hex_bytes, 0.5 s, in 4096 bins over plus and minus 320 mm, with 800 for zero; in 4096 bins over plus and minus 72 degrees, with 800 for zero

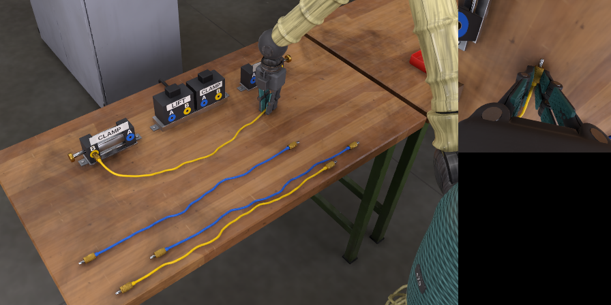R 134 1051 1229, 0 100 -1, 80 -1 -61, 14. Camera 1069, 1 72 69, 100 -1 0

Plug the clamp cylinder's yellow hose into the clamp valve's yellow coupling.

7457D66F57FC802582FFF
